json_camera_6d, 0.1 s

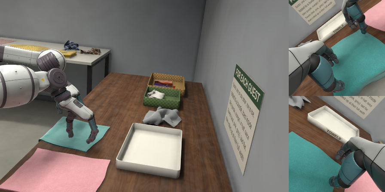R -264 163 1118, -13 93 33, 97 18 -13, 62, tips 21 17 153, 30 99 155, 5 100 155. L -366 78 1302, -9 94 33, -96 -17 21, 62, tips 21 -16 154, 30 -99 155, 6 -99 155. Base. Camera 1402, 9 -94 -33
{"right": {"position": [-0.264, 0.163, 1.118], "rotation": [0.184, -0.309, 0.933, 0.974, 0.184, -0.131], "gripper": 0.062, "thumb": [0.021, 0.017, 0.153], "index": [0.030, 0.099, 0.155], "middle": [0.005, 0.100, 0.155]}, "left": {"position": [-0.366, 0.078, 1.302], "rotation": [-0.252, 0.298, -0.921, -0.963, -0.168, 0.210], "gripper": 0.062, "thumb": [0.021, -0.016, 0.154], "index": [0.030, -0.099, 0.155], "middle": [0.006, -0.099, 0.155]}, "base": [0.000, 0.000, 0.000]}

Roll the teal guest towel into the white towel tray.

{"right": {"position": [-0.263, 0.163, 1.118], "rotation": [0.184, -0.309, 0.933, 0.974, 0.184, -0.131], "gripper": 0.062, "thumb": [0.022, 0.017, 0.154], "index": [0.030, 0.099, 0.155], "middle": [0.005, 0.100, 0.155]}, "left": {"position": [-0.340, 0.076, 1.298], "rotation": [-0.252, 0.297, -0.921, -0.963, -0.169, 0.209], "gripper": 0.062, "thumb": [0.021, -0.017, 0.154], "index": [0.030, -0.099, 0.155], "middle": [0.005, -0.099, 0.155]}, "base": [0.000, 0.000, 0.000]}
